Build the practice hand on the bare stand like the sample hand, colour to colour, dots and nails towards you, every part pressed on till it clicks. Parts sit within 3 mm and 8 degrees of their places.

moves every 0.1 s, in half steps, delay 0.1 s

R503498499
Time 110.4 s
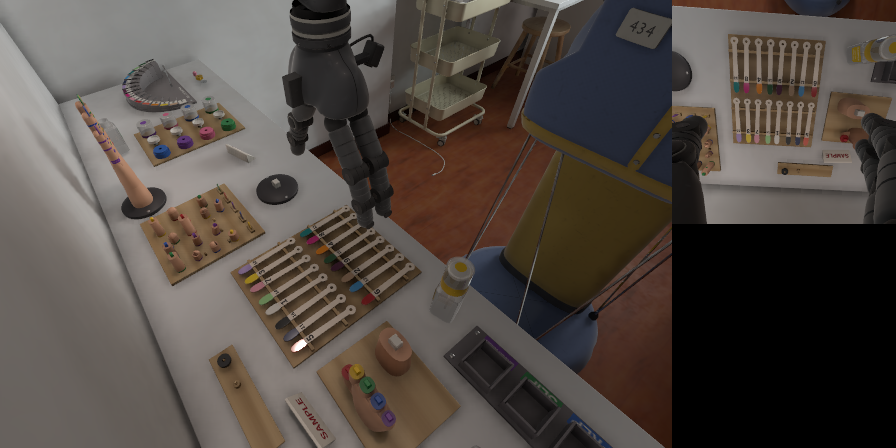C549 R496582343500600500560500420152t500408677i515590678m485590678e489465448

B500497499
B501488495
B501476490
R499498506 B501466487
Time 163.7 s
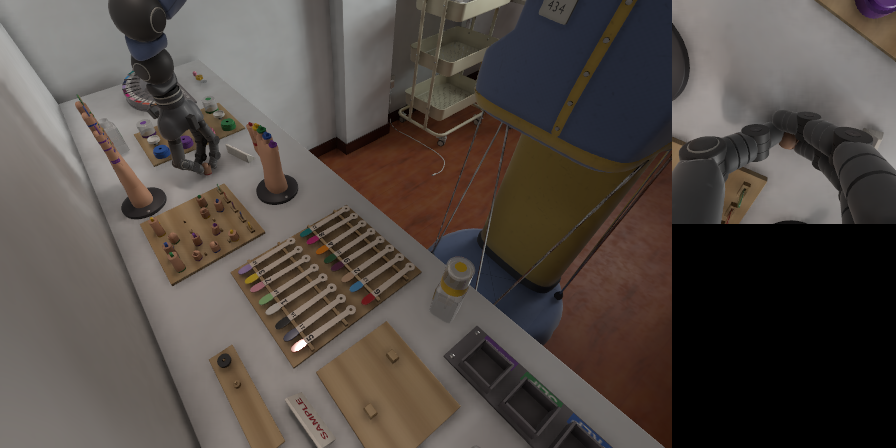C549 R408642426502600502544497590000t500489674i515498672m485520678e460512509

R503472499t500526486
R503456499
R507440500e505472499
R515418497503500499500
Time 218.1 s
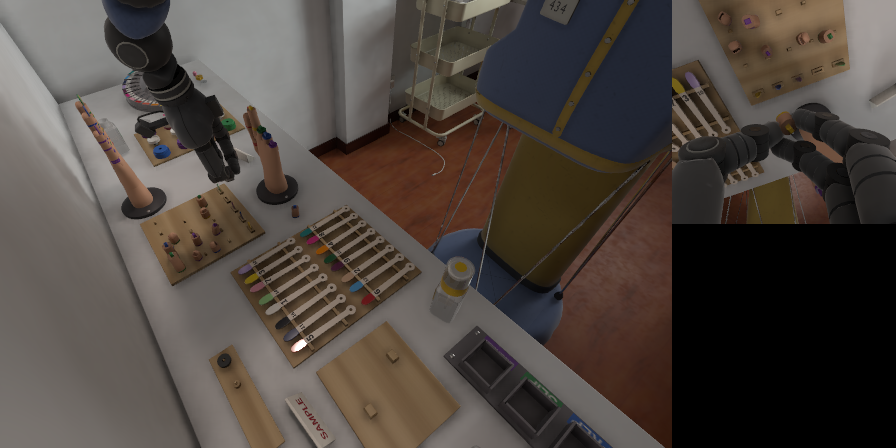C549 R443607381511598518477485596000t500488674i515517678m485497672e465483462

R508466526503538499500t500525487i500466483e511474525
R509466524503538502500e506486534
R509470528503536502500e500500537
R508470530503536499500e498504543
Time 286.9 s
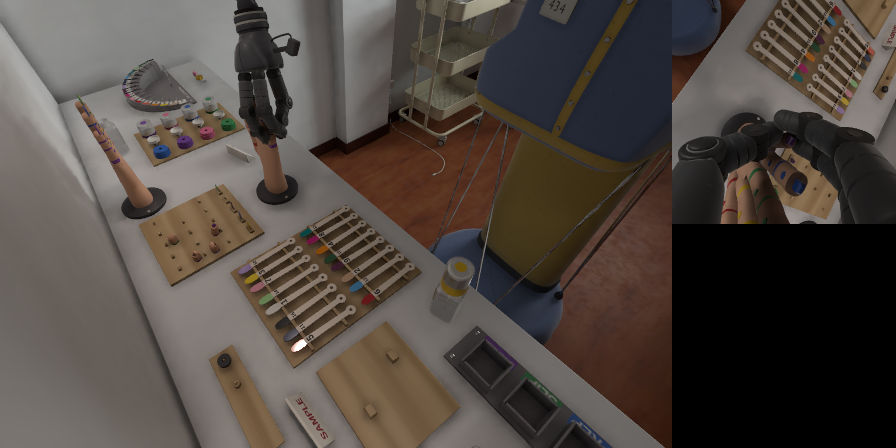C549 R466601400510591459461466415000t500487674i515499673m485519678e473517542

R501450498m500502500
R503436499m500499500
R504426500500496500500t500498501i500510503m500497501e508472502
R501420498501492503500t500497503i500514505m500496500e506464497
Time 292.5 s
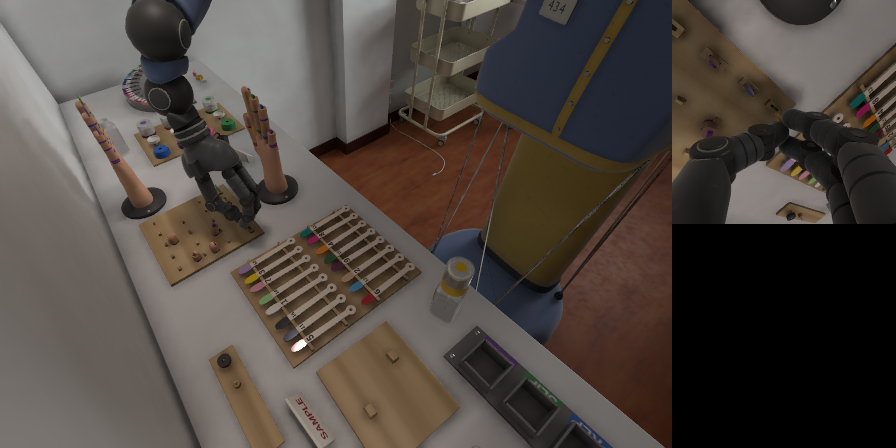C549 R446634372529592475593467486000t500494675i515507678m485505677e456517492

hold
hold
R502482501
R502464504
R505440512e508468514
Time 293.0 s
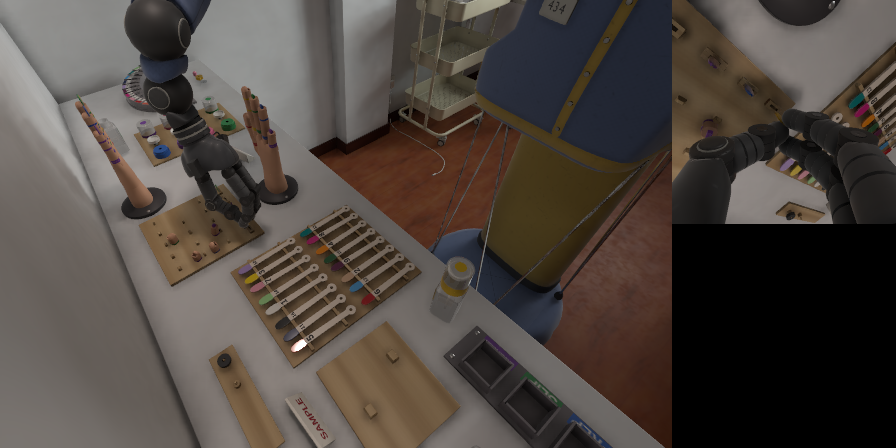C549 R446633372529592475593467486000t500494675i515507678m485505677e456516493

R508420523
R508406535502498501500
R508402546503498499500
R508402551e522456545
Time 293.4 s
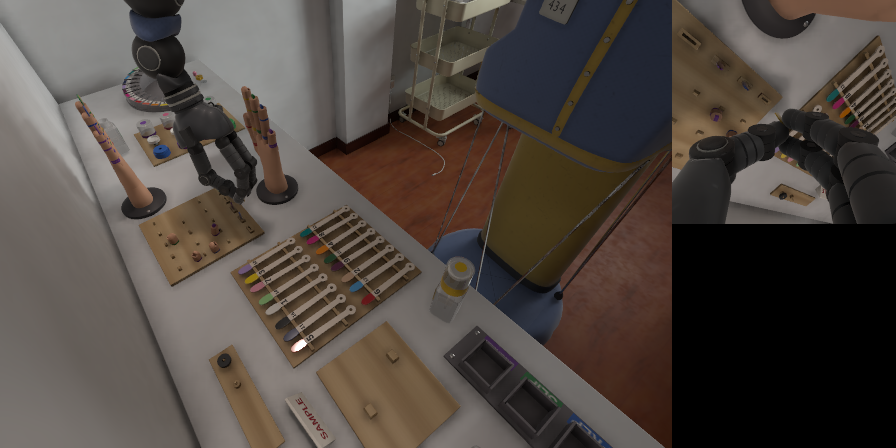C549 R447617377528593475594468487000t500494675i515507678m485505677e459508500

R508404553501498498500i500491496e525456549
R511406557e526462547
R512408560502498497500e526466550
R511410564502498497500e527468548
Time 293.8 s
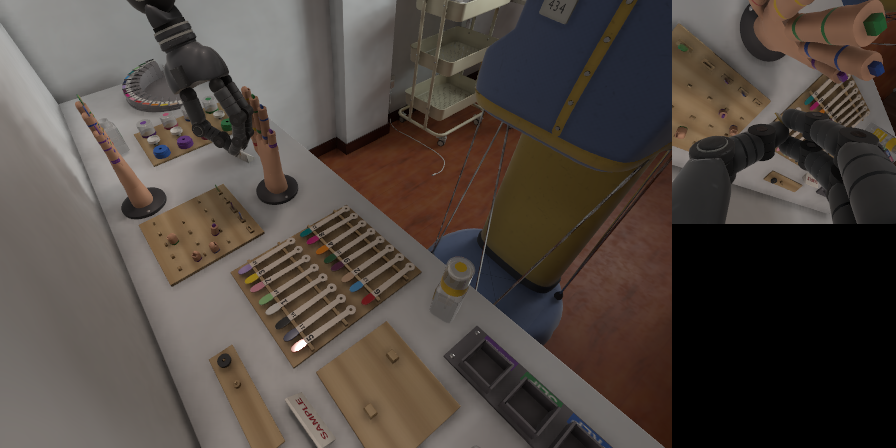C549 R448597389529592475594467488000t500494675i515507677m485505677e464498512

R510412566e528470547
R513416570504496498500e530472548
R513424573e530476548
R512458563e527480541
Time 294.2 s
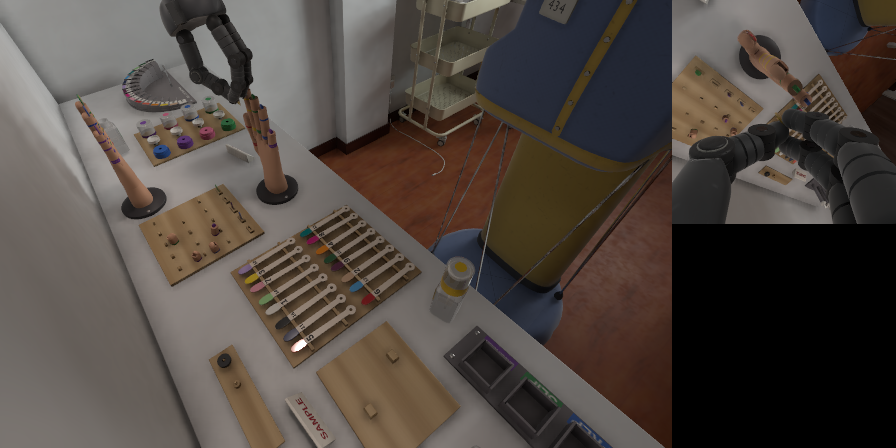C549 R450578404530592476593466489000t500494675i515507677m485505677e471492524

R510494550502498497500e522482529
R506520529e509494512
R502528508
R503518499m500494498
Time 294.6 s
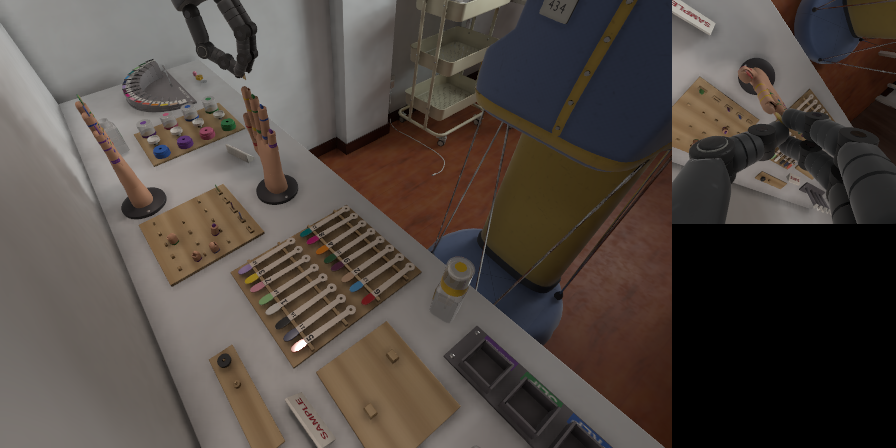C549 R452575415532592477593465490000t500494675i515507677m485505677e476488532

hold
hold
hold
hold
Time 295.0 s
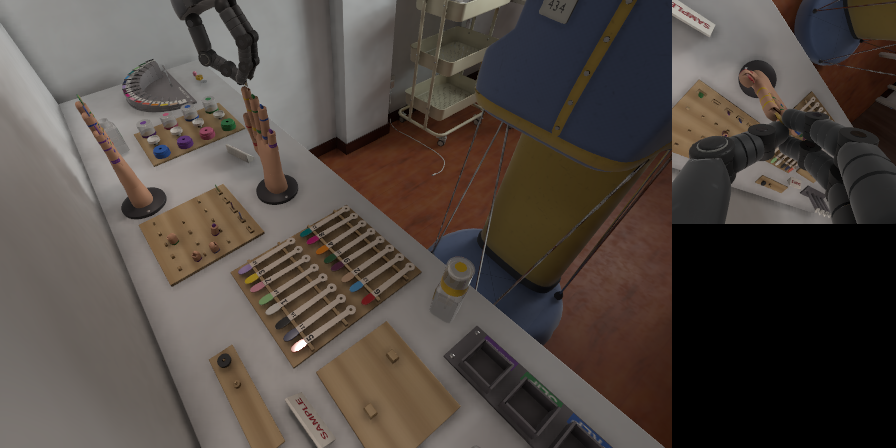C549 R452578415532592477593465490000t500493676i515507677m485505677e476489532

R501500498503504499500
R500504500503508499500i500490496
R502504501501508498500
R504502500
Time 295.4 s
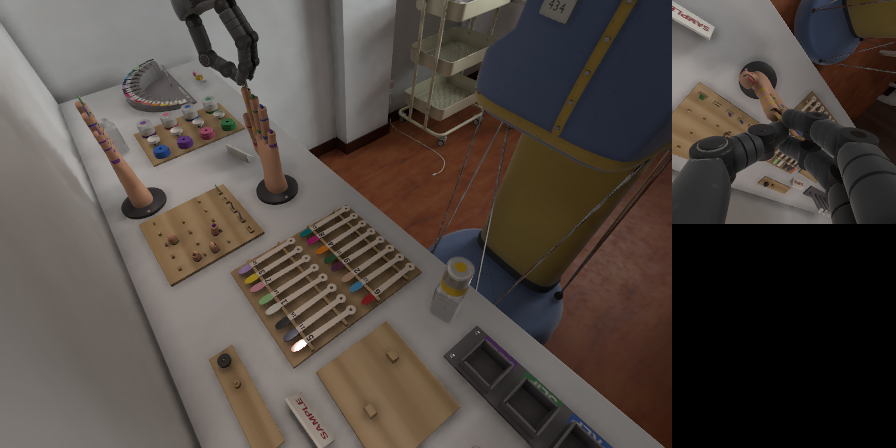C549 R451578415532592478592464486000t500493676i515507677m485505677e476490532

R503502499
hold
R504500498
hold
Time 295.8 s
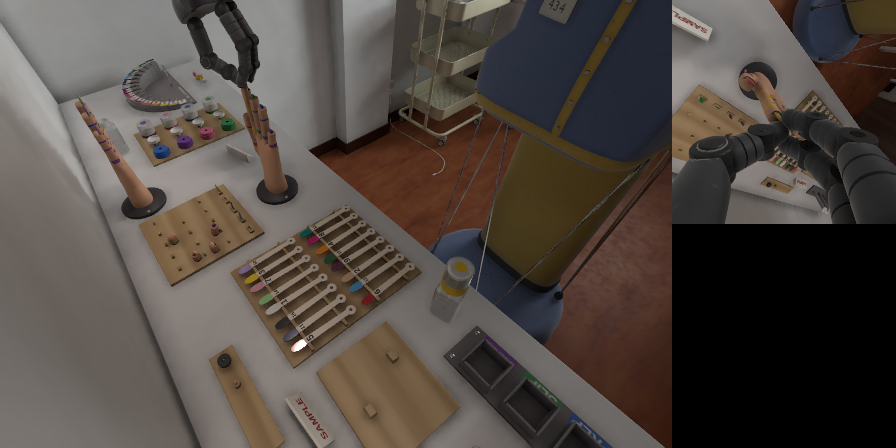C549 R451579415532592477592464485000t500493676i515507677m485505677e475491533

hold
Rt500506497i500493497m500496498
Rt500502499i500498499m500498499
Rt500499500i500501500m500501500
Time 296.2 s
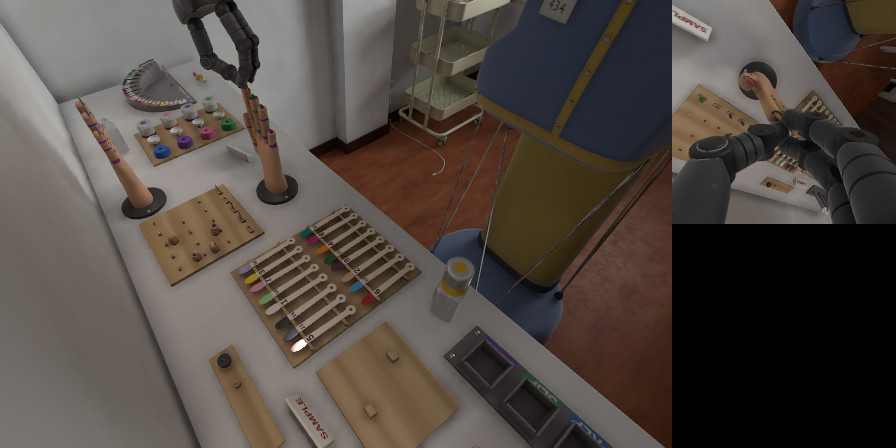C549 R451580415532592477592464485000t500493675i515507678m485505677e475491533

R503498499t500498500i500502500m500502500
Rt500497500i500503500m500503500
Rt500495500i500504500m500504500
Rt500492501i500506500m500507501
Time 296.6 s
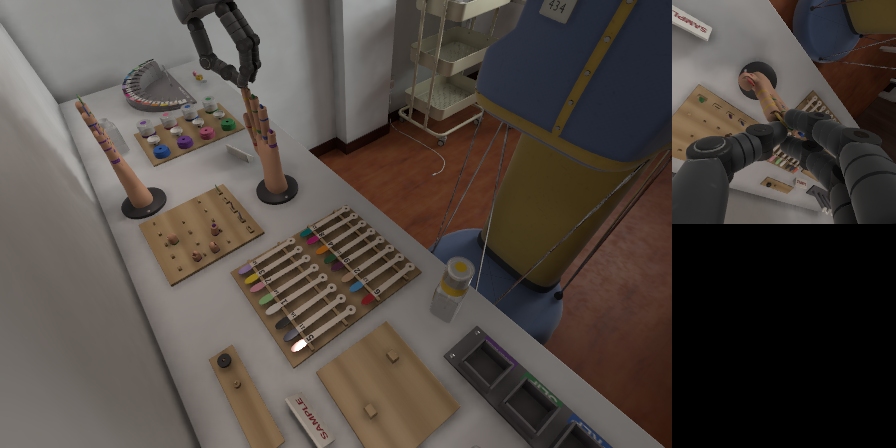C549 R451580415532592477592464485000t500492675i515510678m485507677e475491533

Rt500490502
Rt500490502i500502500
Rt500491502m500502500
Rt500491503
